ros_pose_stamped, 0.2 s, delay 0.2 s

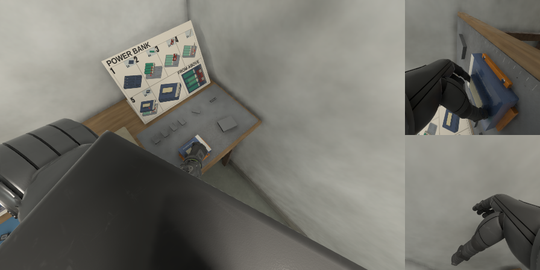R 494 -48 637, 57 77 -27, 78 -62 -13, 81, tips 13 -10 103, 18 89 104, 3 90 105, -11 90 102, -24 88 86. L 310 179 33, 25 62 -74, -93 37 -1, 39, tips 10 -4 105, 11 -75 106, 5 -38 53, -9 -36 47, -18 -35 43. Base. Head 28 63. Camera 107 29 666, 40 21 -89, 47 -88 0
right_pose: {position: {x: 0.4944, y: -0.0478, z: 0.6369}, orientation: {x: -0.733, y: -0.311, z: -0.521, w: 0.307}}
right_gripper: {position: 0.0806}
right_thumb: {thumb_x: 0.0125, thumb_y: -0.0104, thumb_z: 0.1033}
right_index: {index_x: 0.0177, index_y: 0.0890, index_z: 0.1043}
right_middle: {middle_x: 0.0033, middle_y: 0.0896, middle_z: 0.1053}
right_ring: {ring_x: -0.0106, ring_y: 0.0899, ring_z: 0.1022}
right_little: {little_x: -0.0236, little_y: 0.0879, little_z: 0.0857}
left_pose: {position: {x: 0.3101, y: 0.1792, z: 0.0326}, orientation: {x: -0.524, y: 0.772, z: 0.200, w: 0.299}}
left_gripper: {position: 0.0394}
left_thumb: {thumb_x: 0.0102, thumb_y: -0.0041, thumb_z: 0.1047}
left_index: {index_x: 0.0112, index_y: -0.0746, index_z: 0.1057}
left_middle: {middle_x: 0.0052, middle_y: -0.0376, middle_z: 0.0529}
left_ring: {ring_x: -0.0088, ring_y: -0.0358, ring_z: 0.0467}
left_little: {little_x: -0.0183, little_y: -0.0347, little_z: 0.0426}
base: {forward: 0.0000, left: 0.0000, turn_left: 0.000}
head: {pan: 0.487, tilt: 1.098}

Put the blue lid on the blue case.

right_pose: {position: {x: 0.4947, y: -0.0474, z: 0.6374}, orientation: {x: -0.733, y: -0.311, z: -0.521, w: 0.307}}
left_pose: {position: {x: 0.3097, y: 0.1804, z: 0.0334}, orientation: {x: -0.522, y: 0.774, z: 0.201, w: 0.297}}
left_gripper: {position: 0.0436}
left_thumb: {thumb_x: 0.0117, thumb_y: -0.0009, thumb_z: 0.1047}
left_index: {index_x: 0.0123, index_y: -0.0783, index_z: 0.1055}
left_ring: {ring_x: -0.0089, ring_y: -0.0360, ring_z: 0.0464}
left_little: {little_x: -0.0179, little_y: -0.0347, little_z: 0.0426}
base: {forward: 0.0002, left: -0.0001, turn_left: 0.000}
